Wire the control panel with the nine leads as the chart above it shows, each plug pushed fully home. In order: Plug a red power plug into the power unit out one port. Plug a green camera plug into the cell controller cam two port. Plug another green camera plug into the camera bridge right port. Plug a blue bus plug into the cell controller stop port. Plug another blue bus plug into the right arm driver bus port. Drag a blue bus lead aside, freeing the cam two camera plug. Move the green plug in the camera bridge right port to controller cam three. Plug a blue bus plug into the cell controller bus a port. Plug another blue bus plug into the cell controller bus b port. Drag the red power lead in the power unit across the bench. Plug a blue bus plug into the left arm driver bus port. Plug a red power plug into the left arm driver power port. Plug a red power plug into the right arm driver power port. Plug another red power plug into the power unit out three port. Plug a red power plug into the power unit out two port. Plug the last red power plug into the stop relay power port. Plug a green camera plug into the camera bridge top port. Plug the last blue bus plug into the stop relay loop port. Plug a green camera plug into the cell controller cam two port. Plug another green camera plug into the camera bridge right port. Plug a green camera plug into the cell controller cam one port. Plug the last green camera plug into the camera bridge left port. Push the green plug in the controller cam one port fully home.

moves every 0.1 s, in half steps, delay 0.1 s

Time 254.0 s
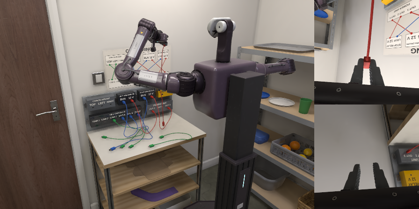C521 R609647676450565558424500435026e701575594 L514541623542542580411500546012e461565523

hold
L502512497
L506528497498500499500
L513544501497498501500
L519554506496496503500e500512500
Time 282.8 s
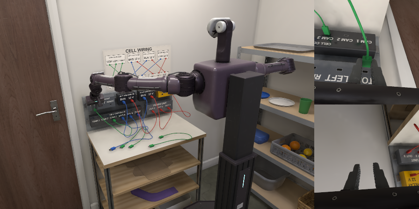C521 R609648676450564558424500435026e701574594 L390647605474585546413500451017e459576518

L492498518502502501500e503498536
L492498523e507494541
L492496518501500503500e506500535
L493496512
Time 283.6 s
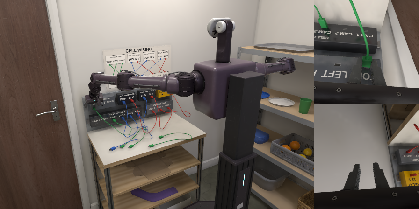C521 R609647676450564558424500435026e701574594 L387647611474584547412500452017e461576530

L494498515
L490498517
L490498517
hold
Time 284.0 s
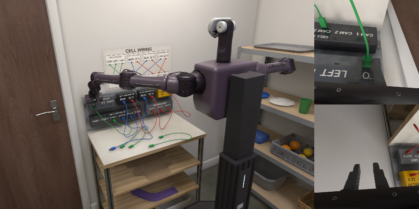C521 R609647675450564558424500434026e701574595 L386646612475585546412500452017e463577536

L496498511
hold
hold
L499498502
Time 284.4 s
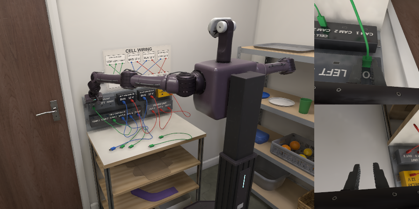C521 R609647675450564558424500435026e701574595 L386646613475585546412500452017e463577536

L502498497
L505498496
hold
hold
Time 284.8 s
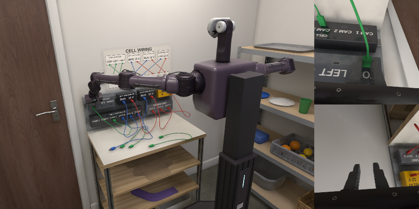C521 R608648676450564558424500435026e701574594 L386647613474584547412499452017e462576531

hold
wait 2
L504498497500500500514
hold
hold
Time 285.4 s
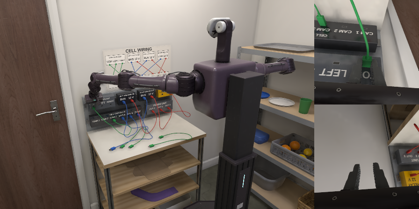C521 R608648676450564558424500435026e701574594 L386647613473584547412499452017e462576531

hold
hold
hold
L506494490
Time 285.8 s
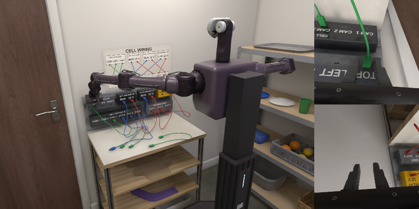C521 R609648676450564558424500435026e701574594 L386647612474584547412499452031e462576531

L513484477
L521476462
L530476446
L534480434
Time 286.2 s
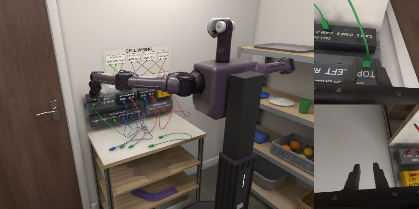C521 R608648676450564558424500435026e701574594 L390643605473584547412499452031e459574517

L538488427
L547494432503502499500
L556500440504504500500
L567504453506506501500
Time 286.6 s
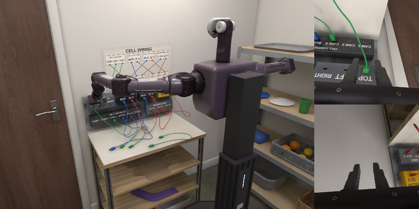C521 R608648676450564558424500435026e701574594 L400641591473583549412500453031e460575495

L580506467510508503500
L591508480513510505500
L600510489515512506500
L604510494515514506500
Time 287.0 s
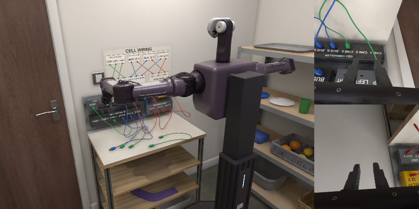C521 R608648676450564558424500435026e701574594 L419643586474577558409500459031e466577477

L604512494518514505500
Re500502504 L601512495518512505500e530508450
L595510493516510504500
L583508496514510503500
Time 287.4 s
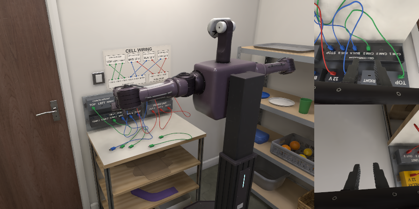C521 R609648676450564558424500435026e701574595 L441646585476569569406500467031e473578466

L566508496511508501500
L543504497506506501500
hold
L504500497
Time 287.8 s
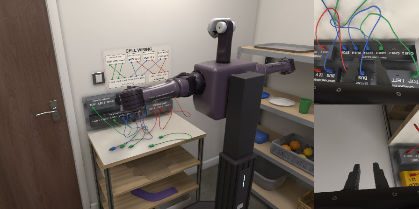C521 R609648676450564558424500435026e701574595 L451647585478565573404500471031e476578463

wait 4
L501500498
hold
hold
L501500498
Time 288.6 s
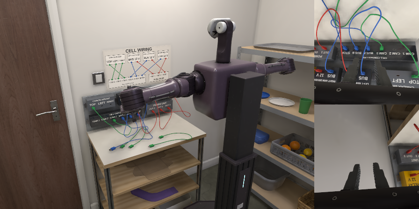C521 R609648676450564558424500435026e701574595 L451647585478565573404500471031e476578463

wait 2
B500504500
B500511500
B500518500
B501525500
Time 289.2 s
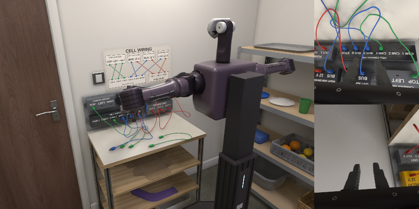C521 R607648675450564558424500435026e698574592 L449647584478565573404500471031e472578461

B501533501
B501540501
B501545500
B501550500
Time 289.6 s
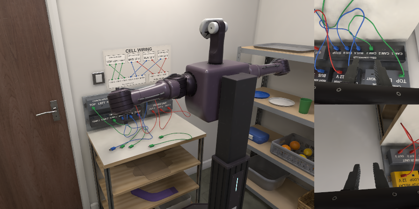C521 R592648667450564558425500434026e683574585 L435647576478565573404500471031e458578453

B501554501
B501558501
B501561500
B501563500
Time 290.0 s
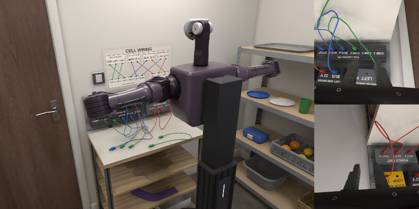C521 R571648655450564558425500434026e661574573 L414647564478565573404500471031e436578440

B501565501
B501565501
B502565501
L501498498 B502563501
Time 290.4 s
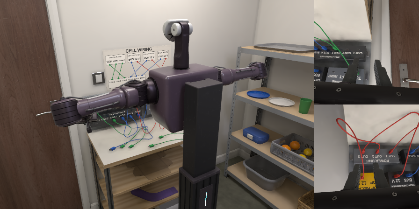C521 R545648641450564558425500434026e635574559 L388647550478565573404500471031e411578426

B501561501
B501558500
B501554500
B501549501
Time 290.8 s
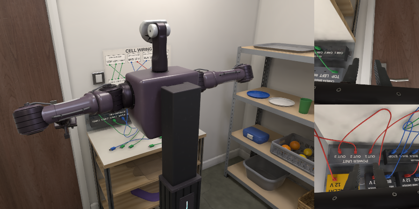C521 R522648629450564558425500434026e613574547 L365647537478565573404501471031e388578413

B501543501
B501537500
B500531500
B500525500
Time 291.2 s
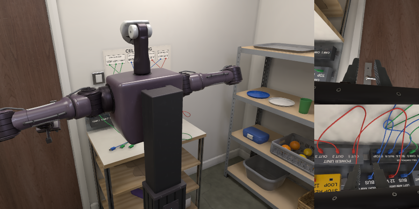C521 R505647620450564558425500434026e598574539 L348648528478565573404501471031e374578405

B500518500
B500510500
hold
hold
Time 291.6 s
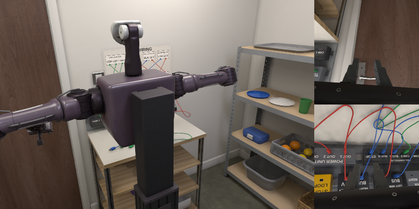C521 R499647616450564558425500434026e593574536 L343648524478565573404501471031e369578402

B500500500
R499500497
R486502488500492500500
R475508479499484497500
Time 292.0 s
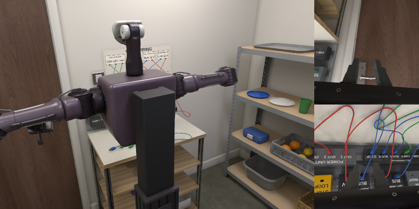C521 R500648616449564557425500433026e593575536 L343647524478565573404500471031e369578402

R466514471498476496500
R457518466496470495500
R453520462496466495500
R449522460496464495500
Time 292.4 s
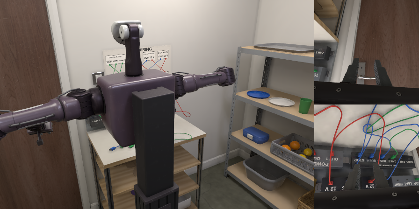C521 R491652610441567545440500420026e591576541 L343647524478565573404500470031e369578402

R449522457497462494500
R447522456497462494500
R449522457497464494500
R448522459498464495500
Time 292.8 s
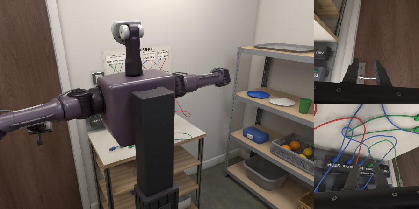C521 R480657601434571525465500406026e586580550 L343647524478565573404500470031e369578402

R448522459498462495500
R449522457498462495500
R449522457499464493500
R450522458499464493500e448516551
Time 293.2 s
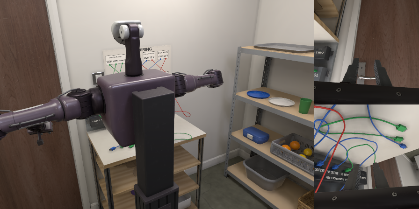C521 R468662591433574505493500400026e577584560 L343647524478565573404500470031e369578402

R448522459499464493500
R449522460501464494500
R449522457501462494500
R449522460502464492500
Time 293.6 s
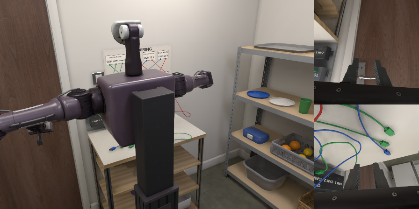C521 R456667582438578487521500402026e565588570 L343647524478565573404500470031e369578402

R448522459504464493500
R449522457503464495500
R450522458503464495500e413504536
R449524460504464493500e410506529
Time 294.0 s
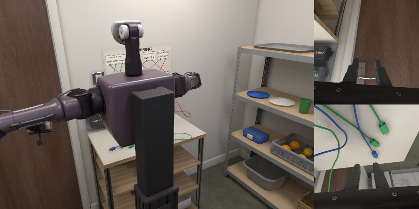C521 R445673573448581472547500412026e548590578 L343647524478565573404500470031e369578402

R453524462503466495500e408506524
R457528462503468495500e416508514
R464532470504476498500
R474538476503484499500
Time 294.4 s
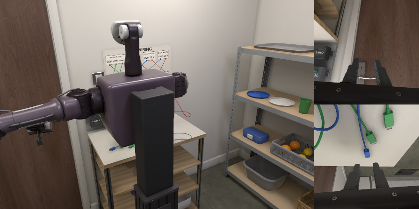C521 R434679565460584463568500427026e530593581 L343647524478565573404501470031e369578402

R486536485503492499500
R494528490
R500516496500500500500
hold
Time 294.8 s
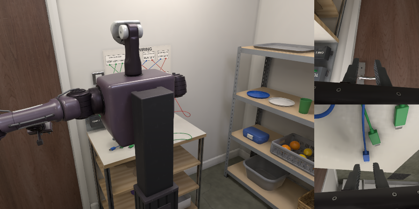C521 R431686562462584461572500430026e525596580 L343647524478565573404501470031e369578402

hold
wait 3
R504498500
hold
hold
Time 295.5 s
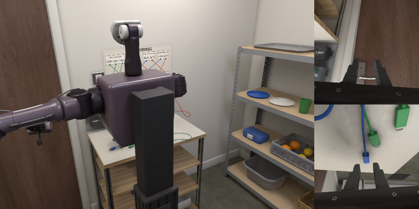C521 R431686562462584461572500430026e525596580 L343647524478565573404501470031e369578402

hold
R496508495
R492518491
R488526484
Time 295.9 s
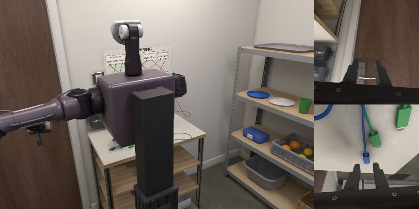C521 R430688561462584461572500430026e523597580 L343647524478565573404501471031e369578402

R488528484501502498500
R489528487
R493526489
R497520494
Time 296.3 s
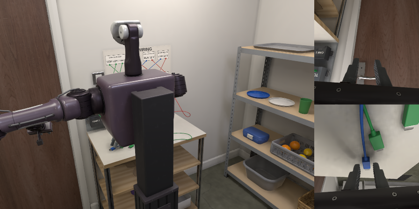C521 R427695558463585462571499430026e519601579 L343648524478565573404501470031e369578402

R500514496
hold
R501500498
R500498500502500501474
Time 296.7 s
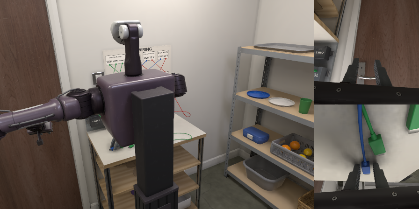C521 R427697558463585462571500430026e519602578 L343647524478565573404501471031e369578402

hold
hold
hold
hold
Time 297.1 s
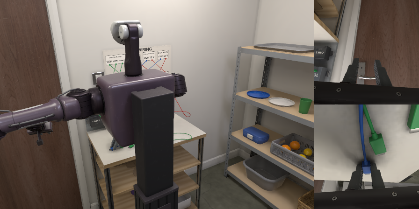C521 R426697558463585462571500430015e519602578 L343647524478565573404501471031e369578402

hold
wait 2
R504482500
R508466502
R514452508499502502500
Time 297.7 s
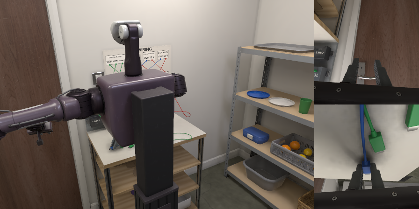C521 R427693558462585463571500430015e520600579 L343648524478565573404501471031e369578402

R523444513498506499500e529468510
R535436520500512500500e548464509
R546436524500518500500e565470503
R559438529500526500500e584472495
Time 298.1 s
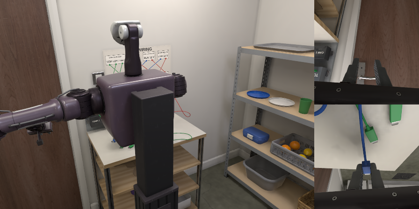C521 R433680563459585466564500423015e532593580 L343647524478565573404501471031e369578402

R568440534498530499500e590472487
R572442536497532501500e595472478
R571442538499532502500e589472472
R572442536500532500500e586472466
